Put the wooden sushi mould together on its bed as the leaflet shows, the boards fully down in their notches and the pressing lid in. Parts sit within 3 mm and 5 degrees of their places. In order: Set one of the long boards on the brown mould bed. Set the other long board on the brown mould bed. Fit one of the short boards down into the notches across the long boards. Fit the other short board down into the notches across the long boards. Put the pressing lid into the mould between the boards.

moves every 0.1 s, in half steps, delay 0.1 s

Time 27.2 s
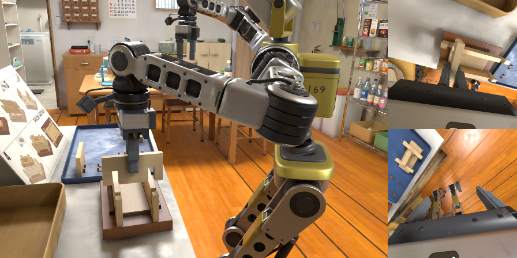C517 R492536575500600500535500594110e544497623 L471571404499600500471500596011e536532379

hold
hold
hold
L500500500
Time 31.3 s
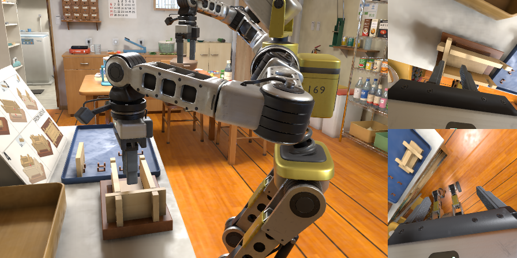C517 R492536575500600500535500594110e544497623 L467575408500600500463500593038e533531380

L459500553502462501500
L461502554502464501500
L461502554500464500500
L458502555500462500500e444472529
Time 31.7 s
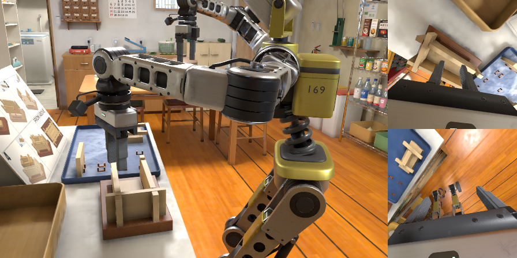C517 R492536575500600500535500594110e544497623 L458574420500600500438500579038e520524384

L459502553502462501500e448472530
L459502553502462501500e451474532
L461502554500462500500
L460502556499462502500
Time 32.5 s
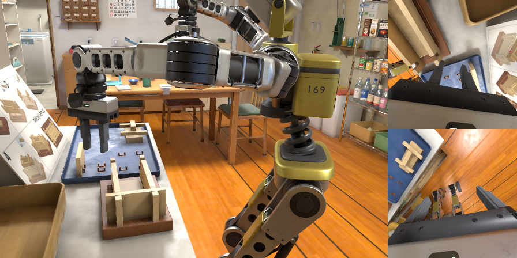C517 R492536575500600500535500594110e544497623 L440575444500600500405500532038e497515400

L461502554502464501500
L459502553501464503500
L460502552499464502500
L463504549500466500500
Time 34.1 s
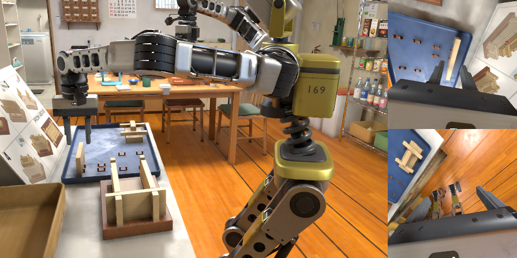C517 R492536575500600500535500594110e544497623 L422582468500600500403500477038e480516425

L501550498
L500534500
L498516499
hold
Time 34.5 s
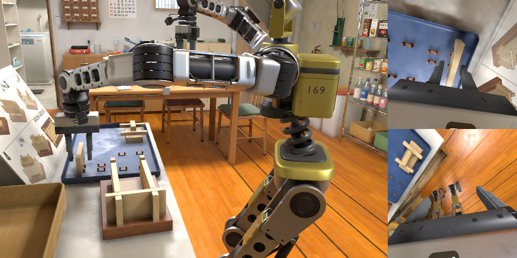C517 R492536575500600500535500594110e544497623 L422594468500600500403500477038e479521426

L500498500
hold
L500500500500500500462
L500500500
hold
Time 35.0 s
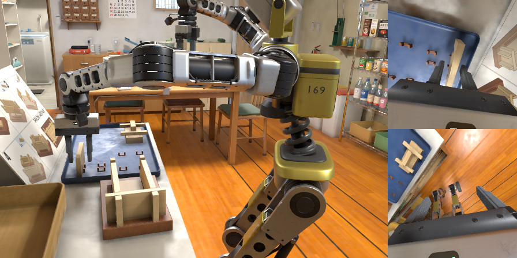C517 R492536575500600500535500594110e544497623 L422594468499600500403499477030e479521426

hold
L500492500
L500474500
L501452498
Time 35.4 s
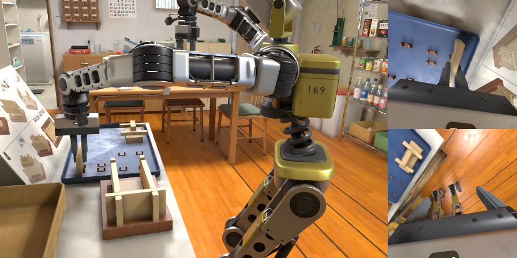C517 R492536575500600500535500594110e544497623 L422593468500600500403500477011e479521426

L507432495
L513426491501504498500
L523436484501516498500
L529452481498526499500
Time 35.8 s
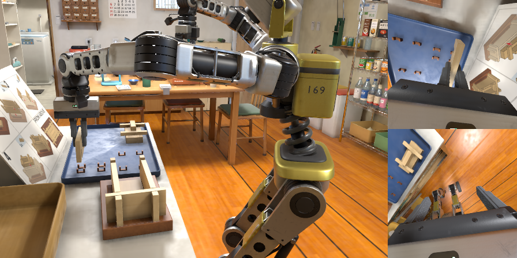C517 R492536575500600500535500594110e544497623 L423580467499600500402500478011e481515423

L527470480498532499500
L524480483500536500500
L524486483500538500500e518490473
L527490482500536500500
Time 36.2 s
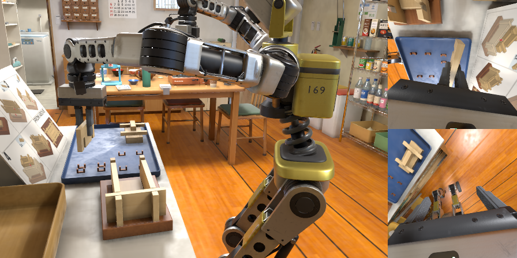C517 R492536575500600500535500594110e544497623 L429572462499600500400499501011e485512416

L527492480501536498500
L527494480499538497500
L527494482500538500500
L527496480500536500500
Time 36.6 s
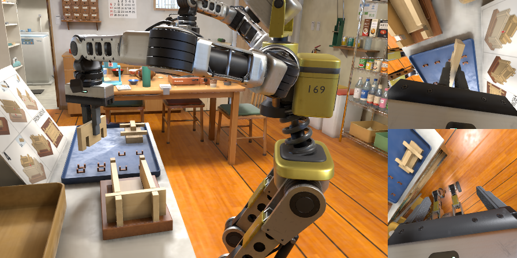C517 R492536575500600500535500594110e544497623 L435570458500600500405500530011e489512410

L527496480500536500500
L527498480500536500500
L527500480498536499500
L527500480498536499500
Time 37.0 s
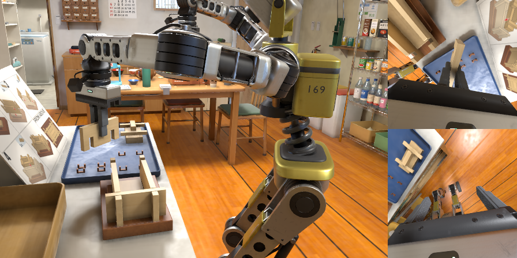C517 R492536575500600500535500594110e544497623 L442569454500600501417499555011e494513404

L527500480501536498500
L527500480501536498500
L527502480500536500500
L527502480500538500500e523502480
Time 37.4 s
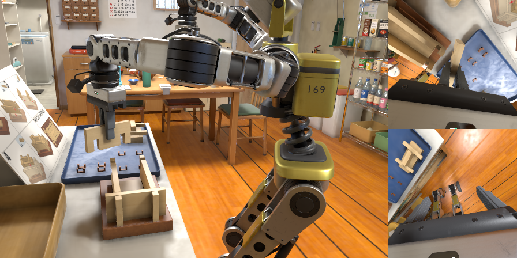C517 R492536575500600500535500594110e544497623 L448570449500600500436500577011e499515398

L527500480498538499500
L527500482498534499500
L527502482500530500500
L527504482500526500500
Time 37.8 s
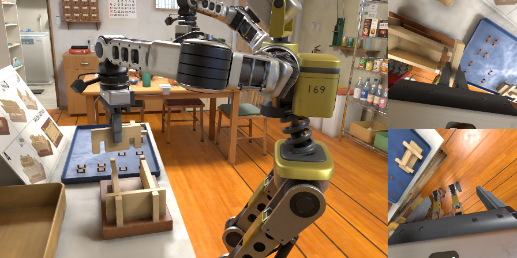C517 R492536575500600500535500594110e544497623 L454570445500600500460500591011e504516394

L530506479500516500500
L527508480501506498500
L517506488
hold
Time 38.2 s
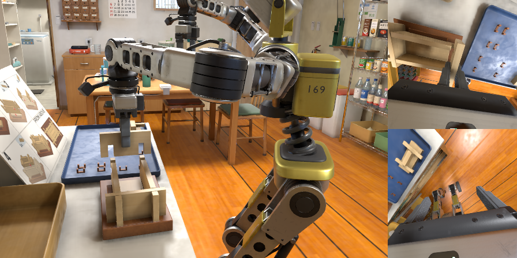C517 R492536575500600500535500594110e544497623 L460571441500600500472500596011e510519389

hold
hold
L500506500
L500514500499500502500
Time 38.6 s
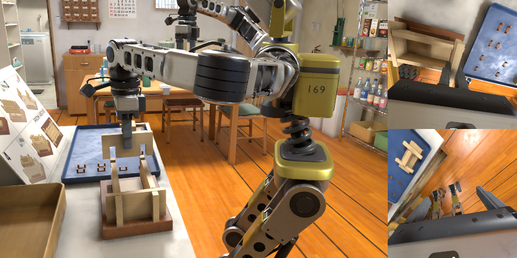C517 R492536575500600500535500594110e544497623 L461572440501600500472500596011e511519389

L501520498
L500520500
L500522500
L500524500
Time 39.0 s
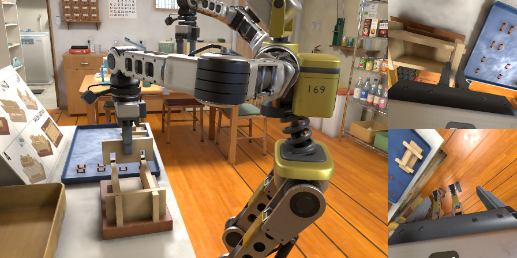C517 R492536575500600500535500594110e544497623 L461576440500600500472500596011e511520388

L500524500
L500522500
L500518500
L500516500
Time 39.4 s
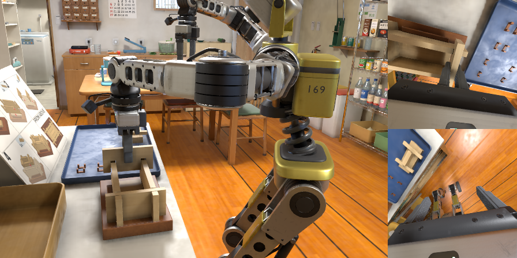C517 R492536575500600500535500594110e544497623 L461581440500600500472500596011e511522388

L500518500
L500520500
L500520500
L500518500
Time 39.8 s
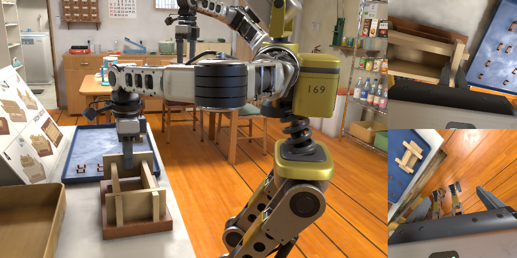C517 R492536575500600500535500594110e544497623 L461585440500600500472500596011e510522388

L500516500
L500514500
L500510500
L500508500
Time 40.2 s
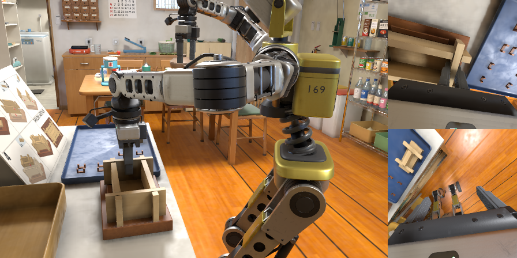C517 R492536575500600500535500594110e544497623 L461589440500600500472500596011e510523389

hold
hold
L500500500
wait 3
L500500500500500500527
hold
